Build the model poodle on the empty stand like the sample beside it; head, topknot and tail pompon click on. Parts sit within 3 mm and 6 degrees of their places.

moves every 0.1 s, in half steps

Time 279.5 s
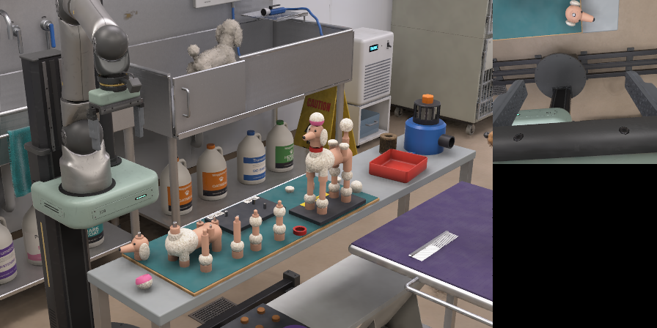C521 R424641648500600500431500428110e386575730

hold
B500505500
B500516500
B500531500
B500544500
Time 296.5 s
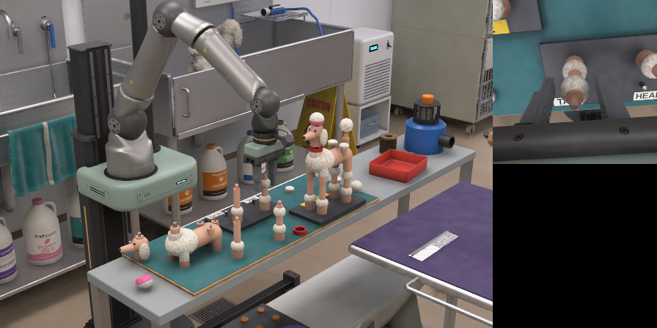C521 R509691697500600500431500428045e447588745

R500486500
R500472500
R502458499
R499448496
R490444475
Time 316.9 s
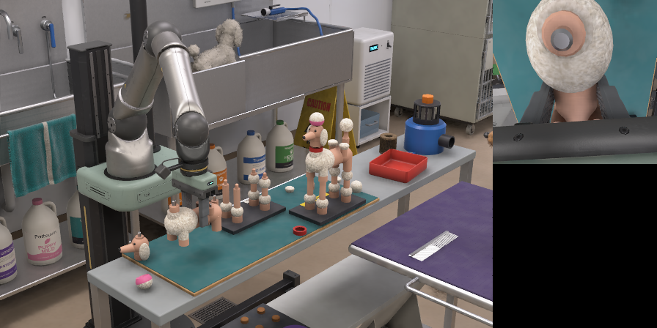C521 R468687643500600500429500570044e443596724

R523414541
R534428557
R544448572
R549468581
R550482586
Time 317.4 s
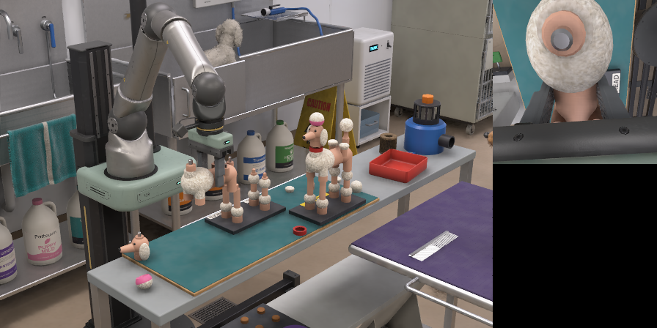C521 R478670659500600500429500570044e440587738

R551488587
R551492587
R551494587
R552498585
R546502578
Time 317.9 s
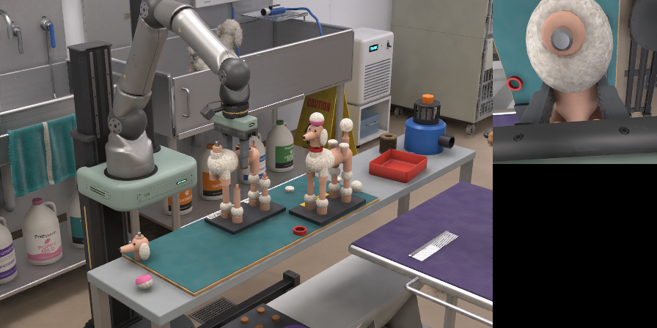C521 R492668684500600500429500570044e438582751

R533510556
R518512532
R509508514
hold
hold
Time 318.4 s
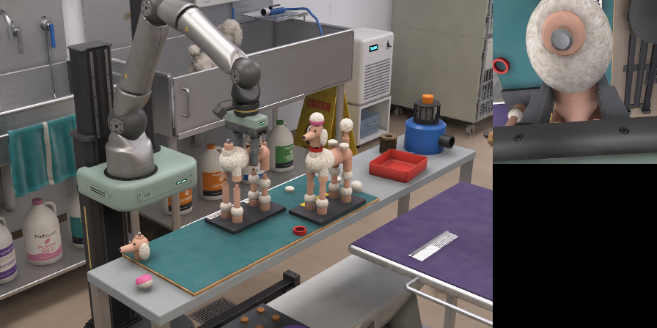C521 R497671692500600500428500570044e438581754

hold
R500504500500502500500
R500510500
R500512500
R500512500
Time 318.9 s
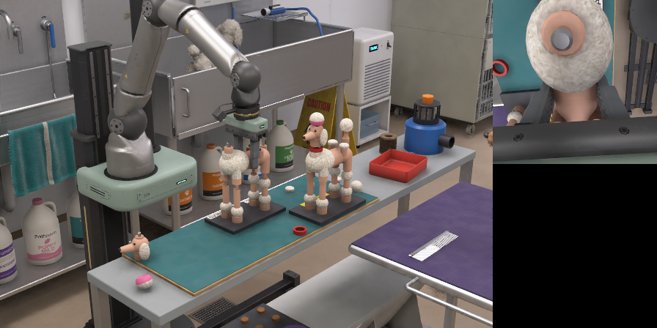C521 R497673692500600500429500571044e439582754

R500512500
R500512500
R500512500
R498510501
R498506501
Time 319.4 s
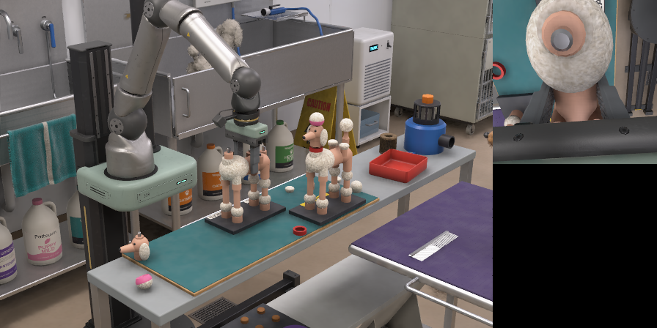C521 R497677692500600500429500571044e440582753

R500500500
hold
hold
R500502500500500500515
hold
hold
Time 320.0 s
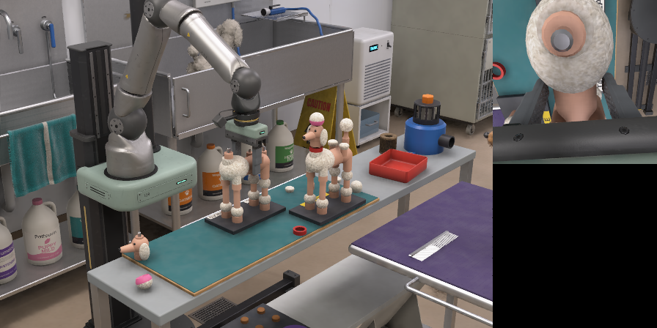C521 R497677692500600500429500571059e440582753

hold
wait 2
R500486500
R500468500
R500452500
R503442503
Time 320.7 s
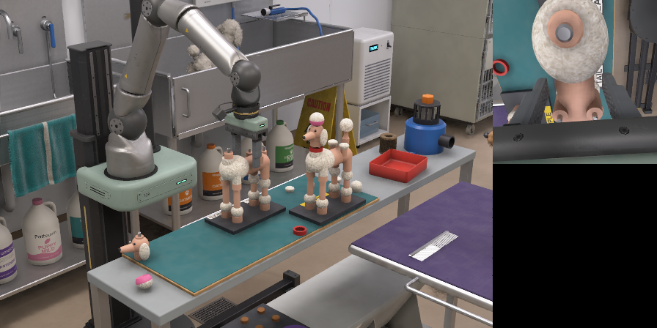C521 R497671692500600500429500570059e438581754

R516434516
R534440532
R554476549
R567514562
R570538566
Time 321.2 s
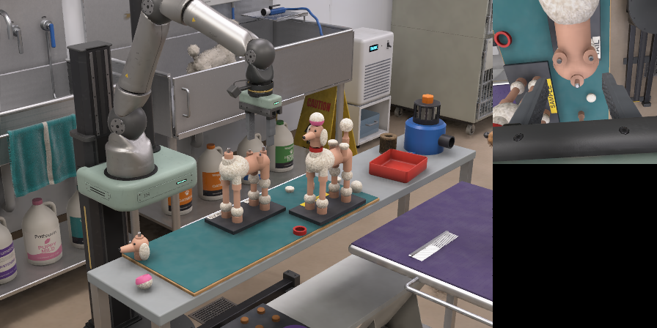C521 R508661703500600500429500571059e439581757

R568546566
R566550565
R567552562500498500497
R568550563
R568550563
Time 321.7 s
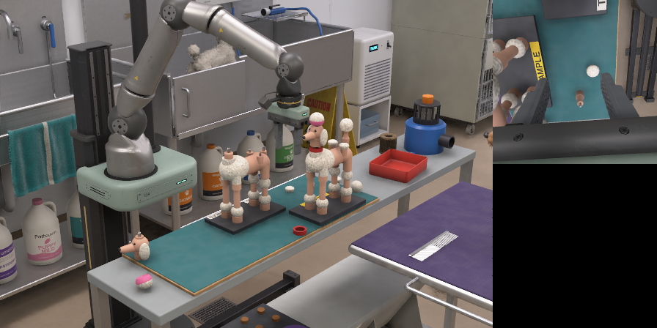C521 R527675721500600500428500570056e452586760

R565550563
R565550563
R566550565
R568550563500500500496
R567550562
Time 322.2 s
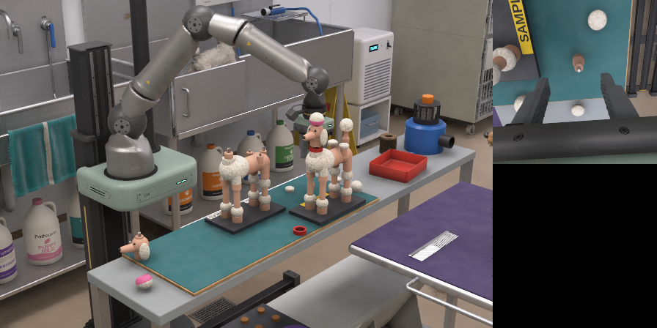C521 R546689738499600500429500570052e467596764

R567550562
R564548562
R559544555502498499500
R544534541
R529522528
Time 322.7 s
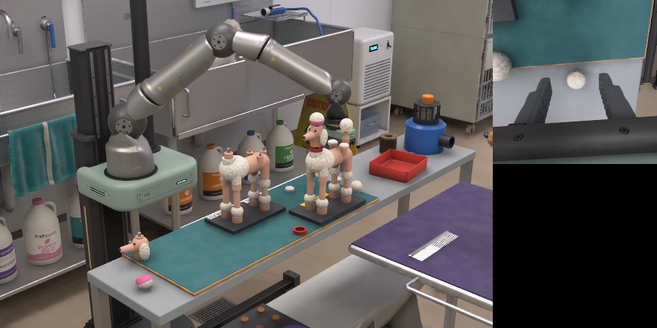C521 R562702754499600500428499569052e480609769

R514510514
hold
hold
hold
R498510501
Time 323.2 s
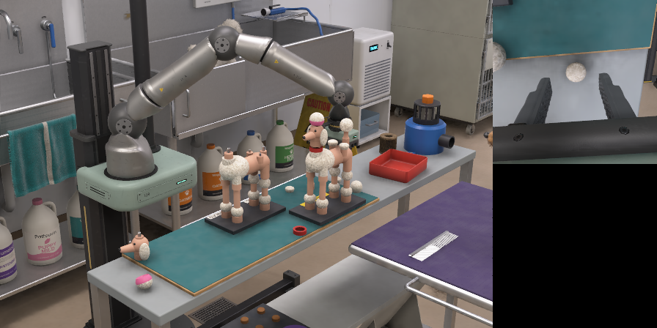C521 R564703755500600500428500569052e482610770

R500522503
R500534503
R498538501
R500530500
R500520500
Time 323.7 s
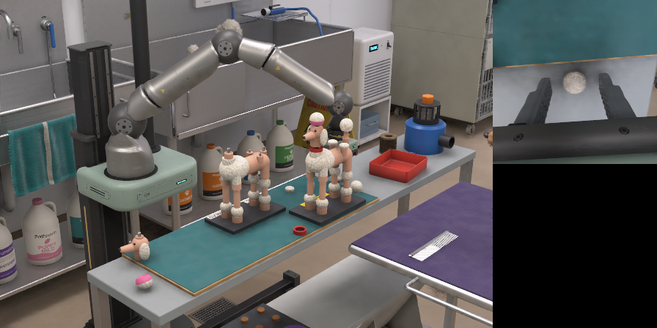C521 R564711756500600501428499569052e484613770

R500510500
hold
hold
R500498500499500498462
hold
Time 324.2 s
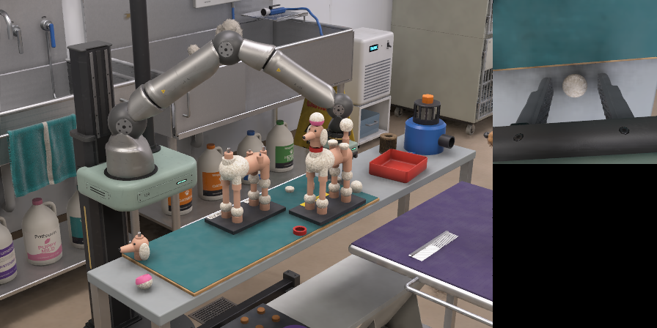C521 R564712756500600500428500569034e484613770

hold
hold
hold
hold
R500488500
R500470500
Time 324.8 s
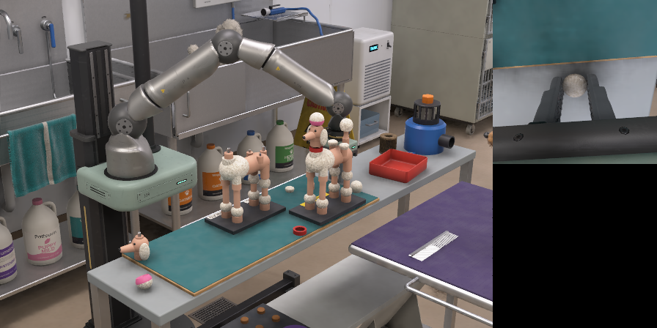C521 R564710756500600500428500569026e484613770

R499444498500496500500
R497426497500490503500
R488412489500480503500
R481410480500472500500
R469414466500466500500
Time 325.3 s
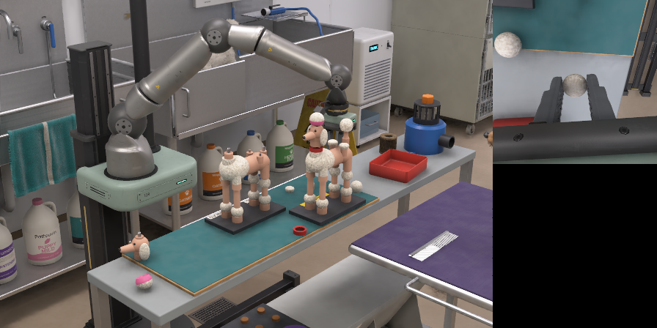C521 R561688752500600500417500555026e477604769

R459426456500464500500
R451440447500466500500
R443450441501464502500
R439460436501464502500
R438466434500466500500
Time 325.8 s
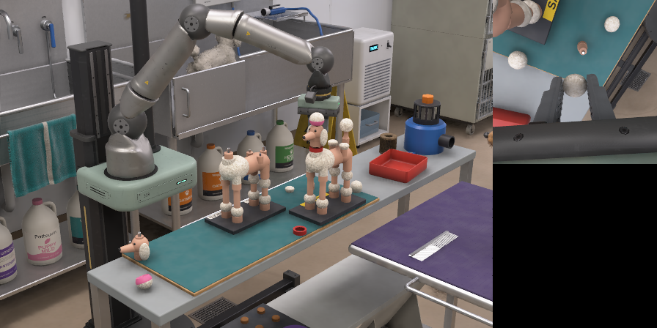C521 R545673737500600500403500524026e463593762

R438468434500464500500
R438468432498464501500
R437468433498466501500
R437468433501464502500
R437470433501464502500
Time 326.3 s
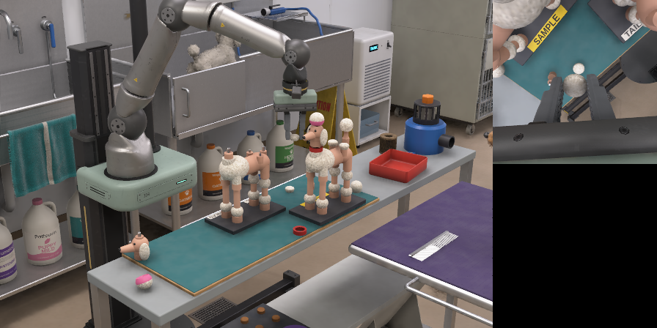C521 R528664718500600500401500489026e449586756

R438470432500464500500
R437470433498464501500
R436474431498466501500
R436486431500472500500
R439498436500478500500
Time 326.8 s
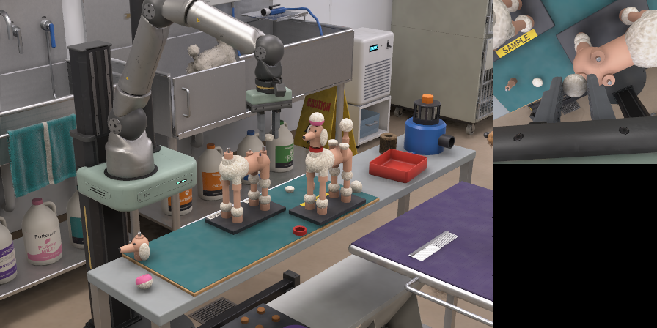C521 R510658699500600500408500460026e439582752

R459516456500488500500
R481526480500496500500
R495518494
R500506497
R500500500
hold
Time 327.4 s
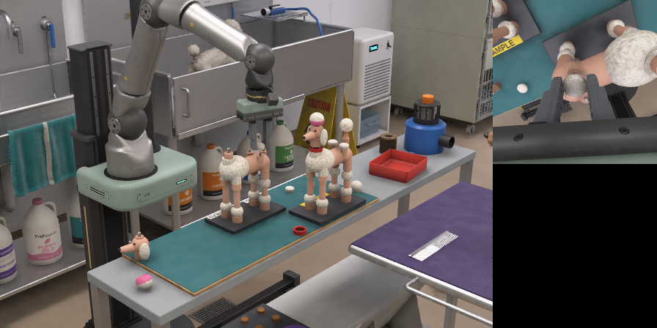C521 R506662694500600500410500456026e438582750

R500500500
R500506500
R502512499
R502514499
R500516500
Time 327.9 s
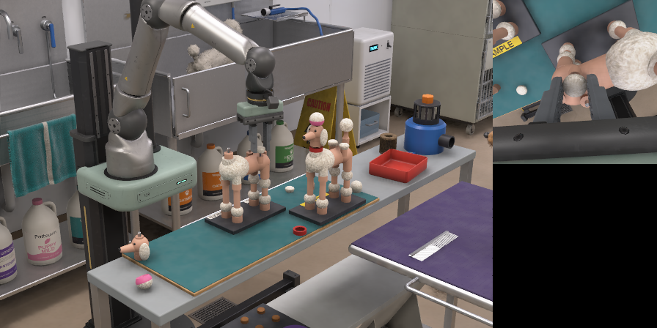C521 R506665694500600500410500456026e438582750

R498516501
R500514500
R500508500
hold
hold
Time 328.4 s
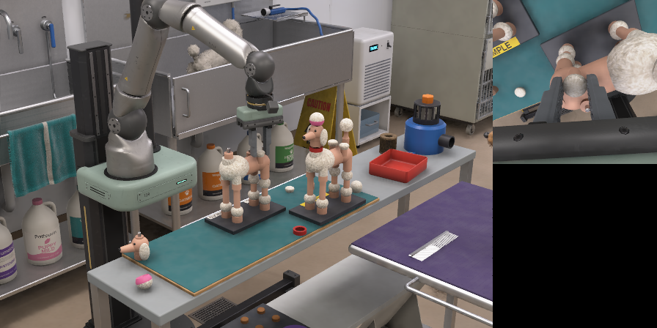C521 R506667694500600500410500456026e439583749

R500502500500500500515
hold
hold
hold
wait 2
R501482502
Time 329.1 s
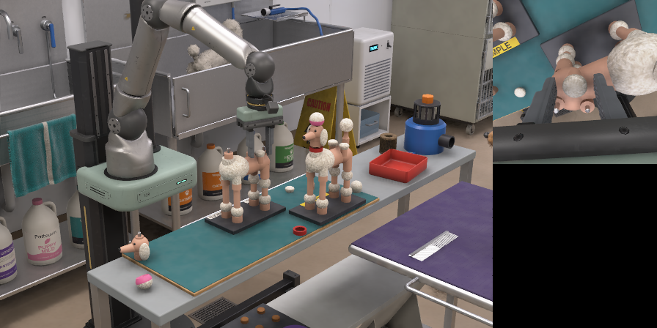C521 R506667694500600500410500456041e439583749

R505466506500498500500
R518462532500496500500
R534468560500492500500
R545484582498488501500
R548504590498486501503
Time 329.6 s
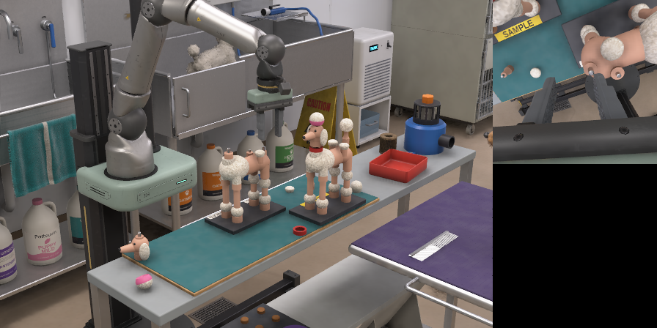C521 R514660709500600499414499450042e438581754

R552524592500484500500
R548536587502482499500
R544554578502482499500
R536570566500484500505
R527588548500484500500
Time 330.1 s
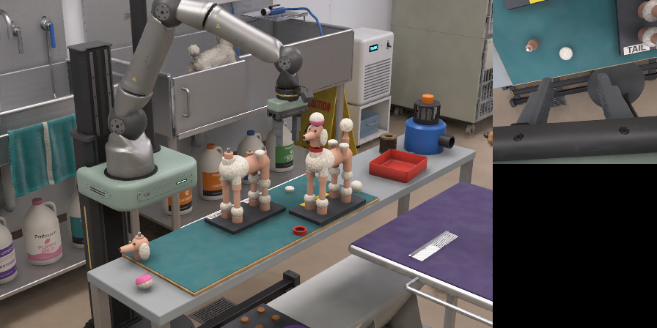C521 R526674730500600500423500436049e445583758

R517598530500484500500
R507600515500484500500
R502596506502486499500
R500574500
R499548498500498500503
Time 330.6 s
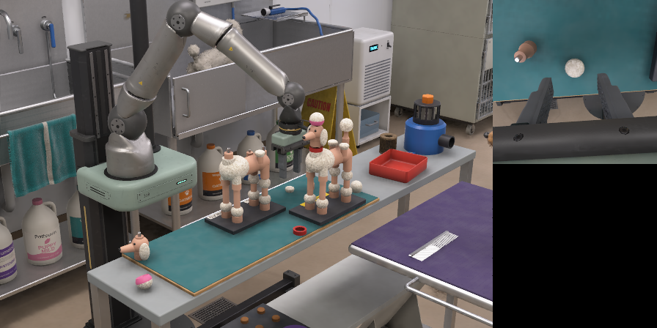C521 R528699733500600500430500428049e455589754

R500522500
R500506500
hold
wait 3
R500510500
R500524500
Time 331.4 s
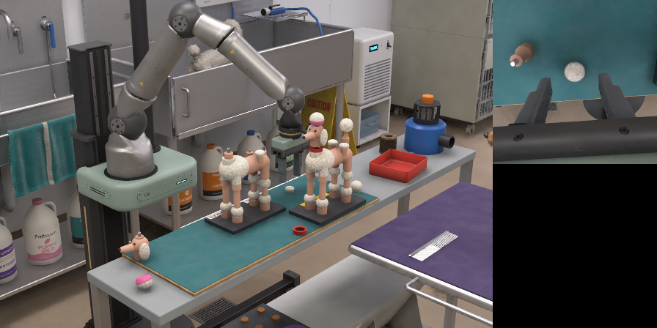C521 R528701733500600500430500428052e457590754

R500534500
R500536500
R500530500
R500520500
R500510500
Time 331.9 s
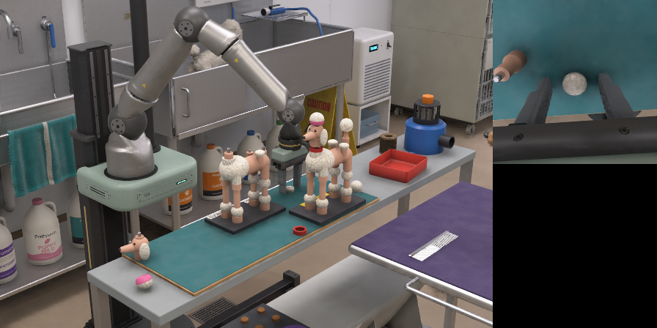C521 R528709733500600500430500428052e460593752

hold
hold
R500500500500500500462
hold
hold
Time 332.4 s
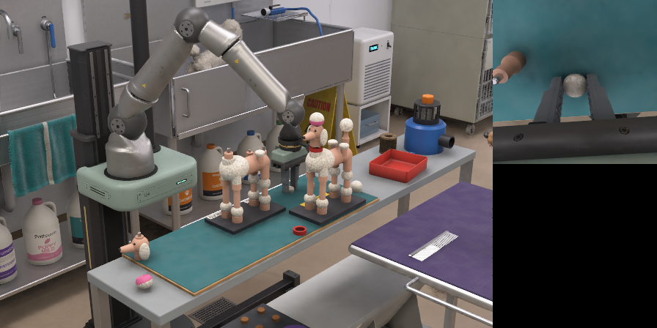C521 R528710733500600500430500428026e461593752

hold
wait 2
R498484501
R497466500
R491442495500498500500
R481424490500496500500
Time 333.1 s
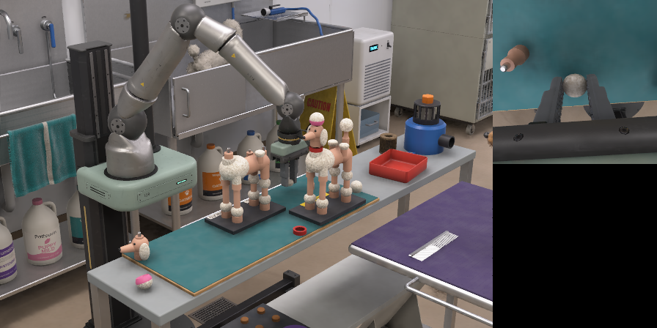C521 R527703733500600500431500428026e457590753

R465412482500494500500
R450412474500492500500
R438416468500492500500
R431422466501492502500
R431426461501492502500
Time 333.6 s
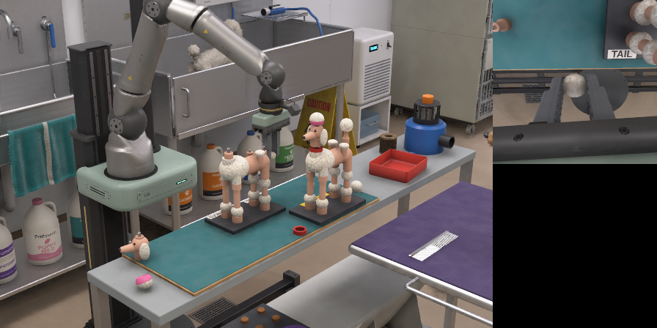C521 R512679726501600500436500423026e437580757

R436428454498492501500
R446428444498492501500
R458430433501492502500
R478448423501492502500
R494468420500492500500
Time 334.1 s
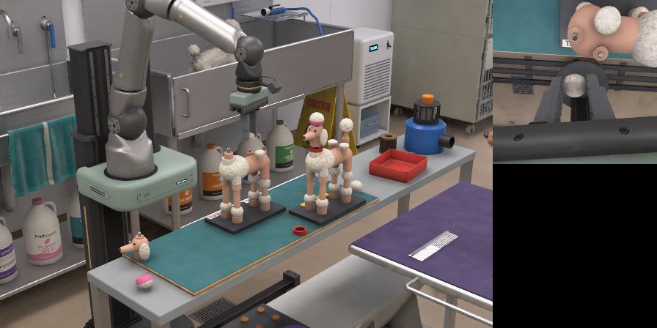C521 R499660709500600500443500418026e427577758

R503500443
R502526475
R501522494
hold
R500500500
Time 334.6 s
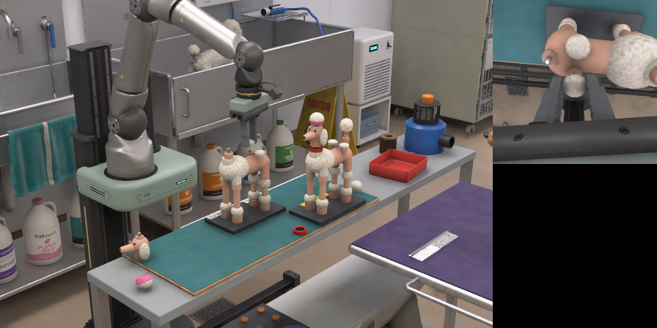C521 R499662701500600500444500417026e430579754

hold
hold
hold
R500506500
R500512500
R500516500
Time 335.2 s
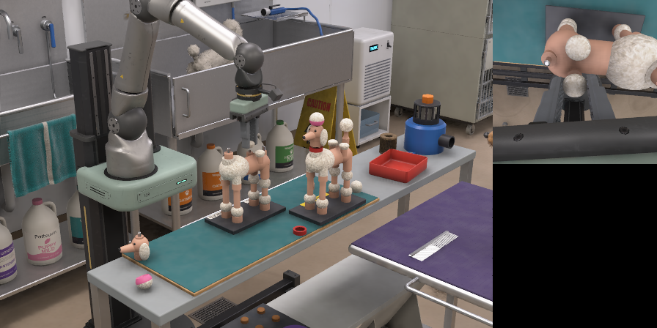C521 R499664701500600500444500417026e431579754

R500516500
R500516500
R500514500
R500508500
hold
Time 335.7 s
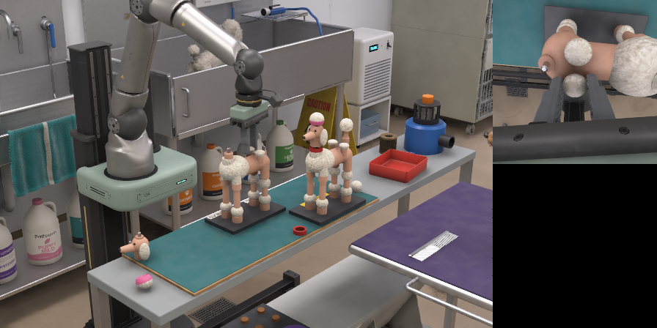C521 R499667701500600500444500417026e431579754

R500502500
hold
R500502500500500500515
hold
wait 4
R501486502
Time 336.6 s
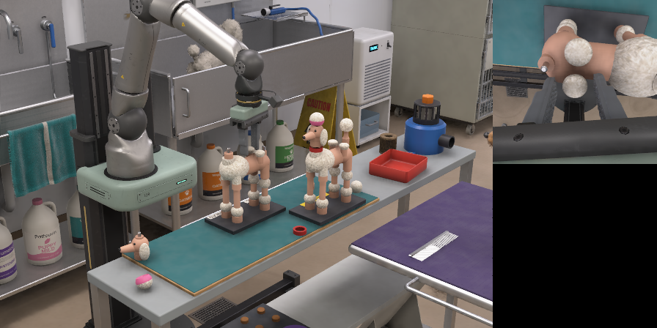C521 R499667701500600500444500417041e432579753

R503470503
R516456513
R533452527500502500500
R553476545500504500500
R567504556500506500500
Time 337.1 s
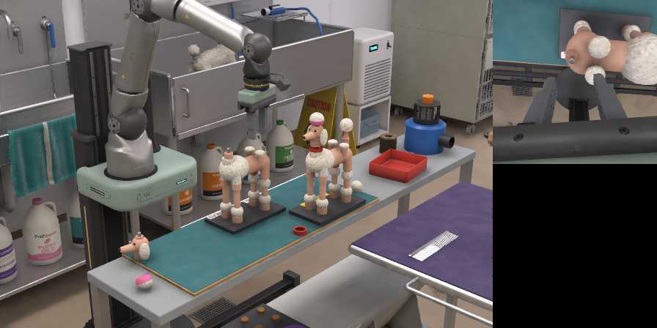C521 R506658707500600500443500418041e432579755

R572526560500508500500
R570534559500508500500
R568538558500508500500
R568540558500508500500
R567544556500506500500
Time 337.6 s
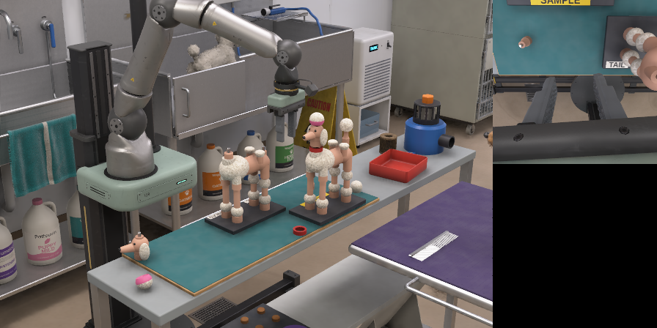C521 R526667723500600500437500423041e445584755

R566548555500506500500
R560556551500508500500
R554564546500508497497
R541572534500506497500
R528574524500504500500
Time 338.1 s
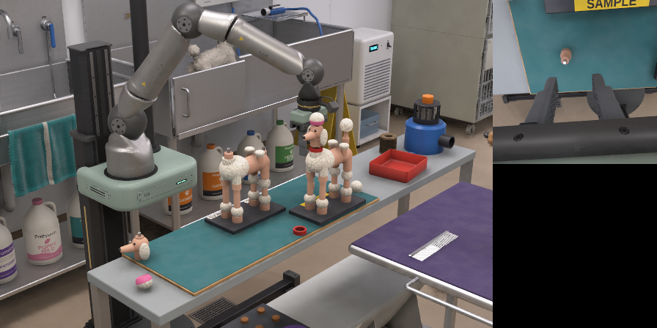C521 R541684736500600500432500427038e459592756

R513560513
R504540505
R500518500
hold
hold
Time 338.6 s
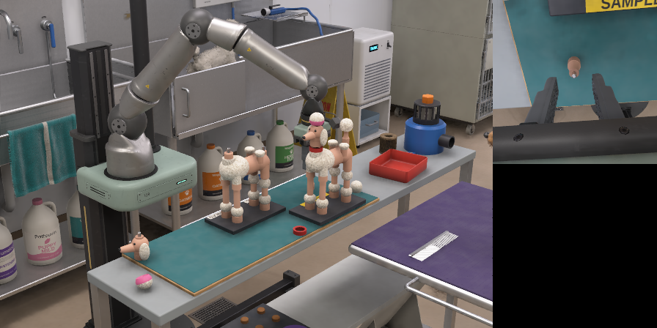C521 R543694738500600500431500428038e464595755

hold
R501512502
R501526502
R500540500500502500500
R500544500
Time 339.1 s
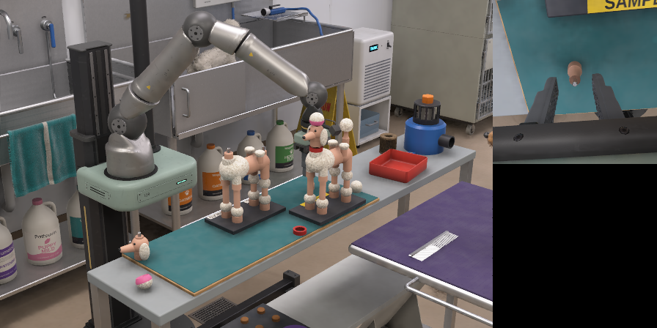C521 R543700738500600500430500428038e466597755

R500536500
R500522500
R499510498
hold
hold
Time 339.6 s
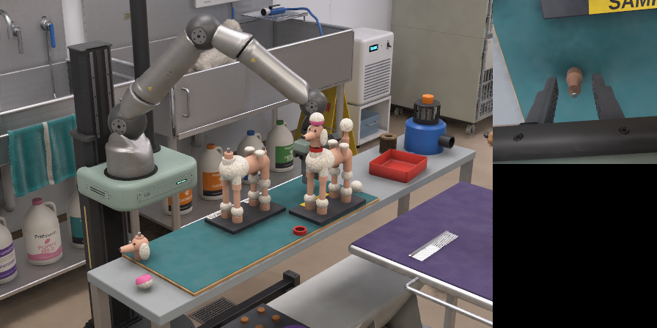C521 R543705738500600500430500428038e468599754

R500498500500500500462
hold
hold
hold
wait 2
R499488498
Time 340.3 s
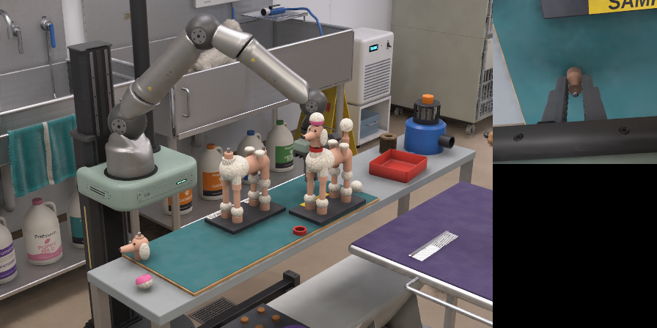C521 R543704738500600500430500428015e468598754

R496472495
R484454484
R473442473
R461434462
R452430454
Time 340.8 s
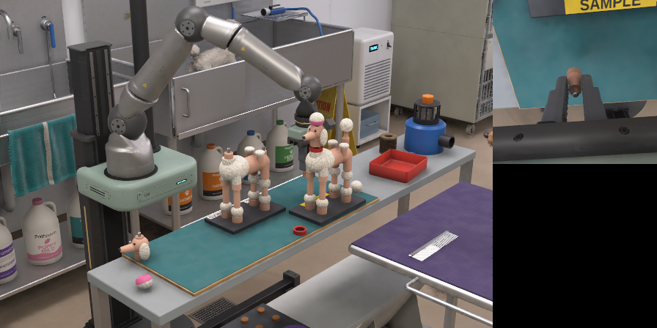C521 R538691732500600500430500428015e459592754

R448428450
R450430448
R448432447
R447432448
R447430448
